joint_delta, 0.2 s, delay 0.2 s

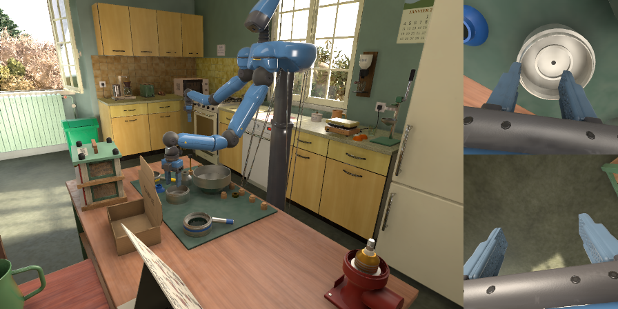R joints 51 50 50 0 -100 -51, 469 -698 954, 0 0 -100, 0 100 0, 94. L joints 21 26 77 0 -104 35, 557 398 872, -1 1 -100, -83 56 1, 50. Torso joints 702. Base. Camera 469 1626 1453, -15 -93 -34, -99 15 2

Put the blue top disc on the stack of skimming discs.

R500500499500500500500 L410579339503583548500 B500500500
